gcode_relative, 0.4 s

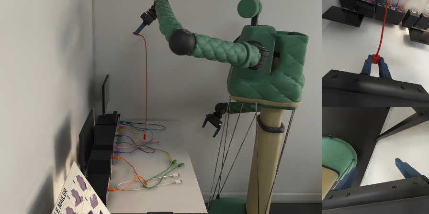R 246 -224 -4, 33 -15 -93, 68 -65 35, 110. L 742 181 733, 63 10 -77, -17 99 0, 20. Base. Camera 411 2043 889, 9 -95 -31, -99 -11 4

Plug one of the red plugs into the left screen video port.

T1 G91 G1 X0.0 Y-1.3 Z-0.3
T2 G91 G1 X0.0 Y-2.4 Z0.3 A0.0 B0.0 C0.0 S0.0
M100 (base) 0.0 0.0 0.1
